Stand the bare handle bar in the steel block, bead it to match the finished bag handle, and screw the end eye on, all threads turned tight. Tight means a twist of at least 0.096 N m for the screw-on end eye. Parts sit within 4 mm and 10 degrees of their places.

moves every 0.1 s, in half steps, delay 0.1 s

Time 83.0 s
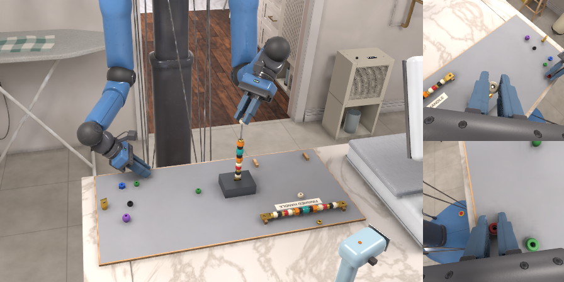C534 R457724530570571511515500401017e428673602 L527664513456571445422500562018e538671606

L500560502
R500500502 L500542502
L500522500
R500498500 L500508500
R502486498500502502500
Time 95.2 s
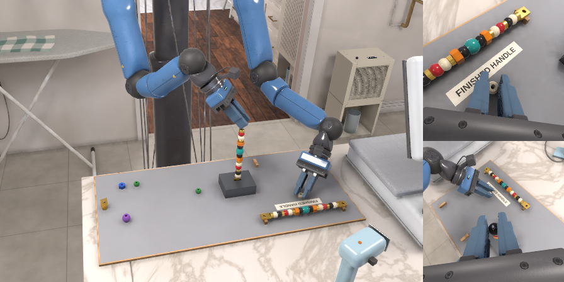C534 R531666515567571478469500405021e448668578 L577724504458571443419500559017e554667600

R500502500 L500498500
L498488502
L494470504
L483446509
R498498502 L471424512
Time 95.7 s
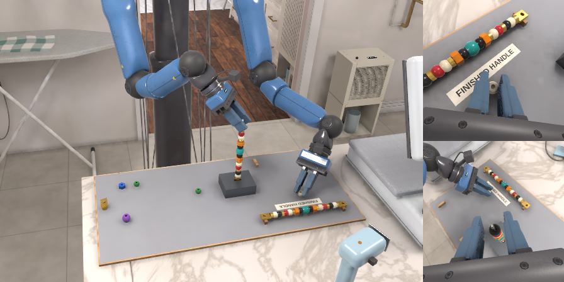C534 R531667515567571478469500405032e448668579 L577721504459571443419500559017e553667601

R488498503 L459412518500502502500
R475500509 L451408523
R455502514500498502500 L445410525
R435506513498496506492 L441412525
R420516502493494510500 L439412525500504502500
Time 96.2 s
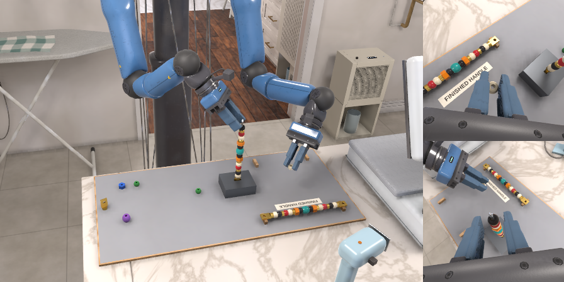C534 R526667517567571478469500405032e444670581 L565697510458571443420500559017e546670608

R410528489491490514500 L437412525
R405538479493486518500 L435416524
R403542473495482518500 L433418522500502500500
R403544471497482516500 L431418518
R403546471499482514500 L429422516500502502500
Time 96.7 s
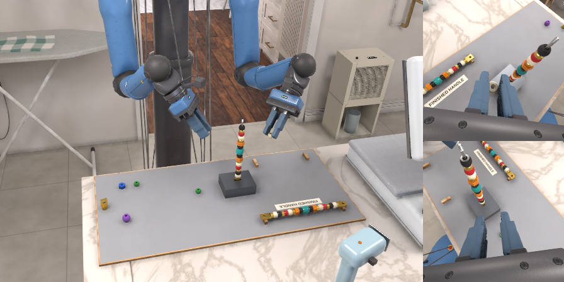C534 R501675513560578481481490402024e436672585 L548673517458571444420501560017e541672611

R405546471501480512500 L435434511500504502500
R408544469504480508500 L444448503
R408544469506480506500 L460468494
R410546469506480504500 L478486491
R410546469506480500500 L490494493
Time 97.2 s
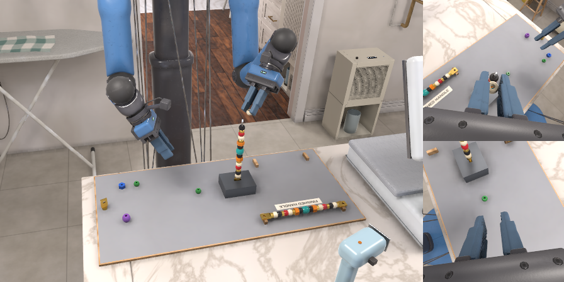C534 R474688505555583493501491400024e431671581 L532657519457571444421500562017e539671606

R411546471508480496500
R411546473508480494500
R411546471508480492500
R414546469509482488500
R417548471507482486500
